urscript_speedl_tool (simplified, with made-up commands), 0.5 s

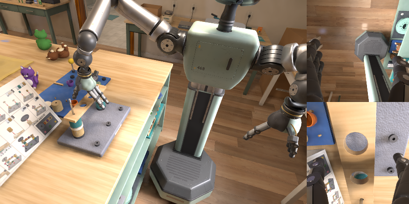R -289 607 735, -8 100 2, 95 8 -29, 126, tips 0 -74 146, 23 99 132, 0 74 147, -23 102 130. L 454 519 439, 0 100 0, -94 0 33, 126, tips 0 76 145, 23 -74 147, 0 -74 147, -23 -74 147. Base. Camera 1611, 4 63 78, 100 -7 0

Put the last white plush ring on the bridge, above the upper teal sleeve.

right: speedl(in_tool([0.006, -0.027, -0.091, 0.00, 0.01, -0.22]), a=5)
right: rq_move(40)
right: set_thumb([0.000, 0.028, -0.002])
right: set_index([0.000, 0.000, 0.000])
right: set_middle([0.000, -0.029, -0.001])
right: set_ring([0.000, 0.001, -0.002])
left: speedl(in_tool([0.000, 0.000, 0.000, 0.00, 0.00, 0.00]), a=5)
left: rq_move(0)
left: set_thumb([0.000, 0.000, 0.000])
left: set_index([0.000, 0.000, 0.000])
left: set_middle([0.000, 0.000, 0.000])
left: set_ring([0.000, 0.000, 0.000])
set_base([0.000, 0.000, 0.000])
